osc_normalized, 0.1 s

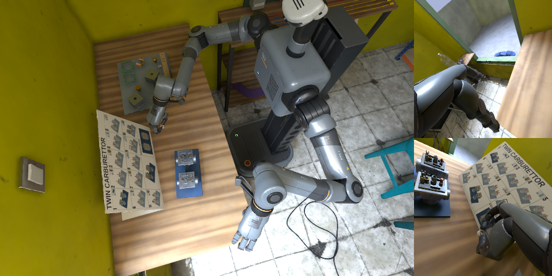R 624 -11 107, 1 -1 -100, 78 62 0, 4, tips 17 30 107, 25 58 109, 6 44 68, -13 42 60. L 423 509 239, 1 0 -100, -64 -77 0, 96, tips 17 13 122, 29 -106 123, 6 -107 125, -18 -107 121. Base. Camera 523 502 1064, -8 -38 -92, -96 29 -3

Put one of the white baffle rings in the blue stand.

[-0.036, 0.172, 0.018, -0.001, -0.003, 0.087, 1.00, 0.000, 0.000, 0.000, 0.000, 0.000, 0.000, 0.000, 0.000, 0.000, 0.000, 0.000, 0.000, 0.000, 0.000, 0.000, 0.000, 0.000, 0.000, -1.00, 0.000, 0.000, 0.000, 0.000, 0.000, 0.000, 0.000, 0.000, 0.000, 0.000, 0.000, 0.000, 0.000, 0.000, 0.000]
